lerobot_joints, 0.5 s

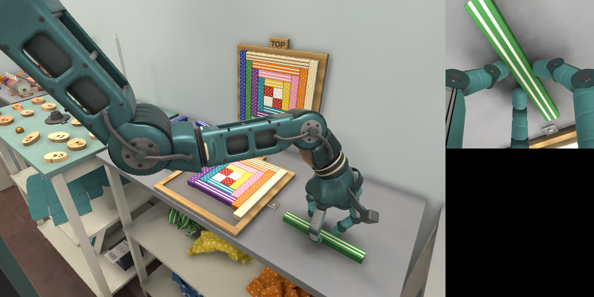R joints 10 22 72 -18 -58 -152, 553 -117 21, 0 0 -100, -83 56 0, 31, tips 0 -22 153, 22 13 153, -20 12 152. Torso joints 738. Base. Camera 216 -421 472, 31 80 -52, 93 -38 -3
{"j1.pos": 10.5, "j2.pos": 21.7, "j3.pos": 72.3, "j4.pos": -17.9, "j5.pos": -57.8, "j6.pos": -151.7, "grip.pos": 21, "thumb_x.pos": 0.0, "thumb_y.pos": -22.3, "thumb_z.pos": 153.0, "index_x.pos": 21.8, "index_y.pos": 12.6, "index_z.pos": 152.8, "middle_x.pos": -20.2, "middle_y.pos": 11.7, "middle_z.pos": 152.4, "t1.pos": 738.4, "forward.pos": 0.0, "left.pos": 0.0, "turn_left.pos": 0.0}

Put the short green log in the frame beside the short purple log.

{"j1.pos": 8.8, "j2.pos": 18.4, "j3.pos": 84.0, "j4.pos": -17.6, "j5.pos": -66.4, "j6.pos": -152.8, "grip.pos": 8, "thumb_x.pos": 0.0, "thumb_y.pos": -11.3, "thumb_z.pos": 148.0, "index_x.pos": 5.7, "index_y.pos": 4.0, "index_z.pos": 145.1, "middle_x.pos": -7.8, "middle_y.pos": 4.4, "middle_z.pos": 145.9, "t1.pos": 738.4, "forward.pos": 0.1, "left.pos": 0.0, "turn_left.pos": 0.0}
